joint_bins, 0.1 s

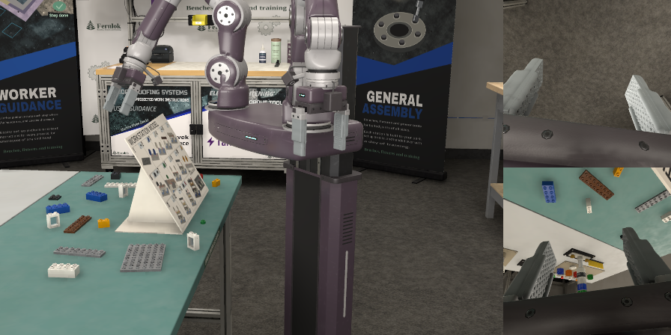R joints 52 -6 31 122 56 32 -110, 328 -373 1075, 49 8 -87, -18 98 -1, 76. L joints 55 -4 21 120 0 43 33, 218 419 1089, 1 0 -100, -100 2 -1, 94. Torso joints 762. Base. Camera 1032 1365 1360, -55 -80 -25, -83 56 0

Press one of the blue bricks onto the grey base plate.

119 147 129 115 126 117 138 131 128 128 128 128 128 128 128 255 128 128 128 128
